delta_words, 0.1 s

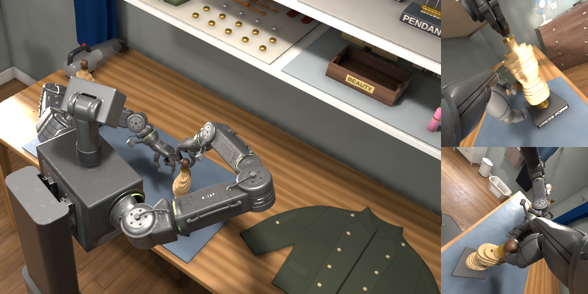R 29 1275 1221, 3 100 -1, -84 3 54, 24, tips 12 23 104, 20 59 105, 5 59 105, -8 34 52, -17 33 47. L -37 1407 1300, 16 93 -32, -92 26 30, 23, tips 12 -15 104, 13 -64 105, 5 -37 62, -9 -34 55, -18 -34 49. Base. Camera 1596, 8 70 71, 99 -11 0

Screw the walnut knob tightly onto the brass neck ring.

R left 1 up 1 near 1 tipaway 1 cw 29 tipleft 1 close 15t502509498i499494499m500494498r500500498l500500498 L right 0 tipaway 0t500500500m500500500r500500500l500500499 B500500500
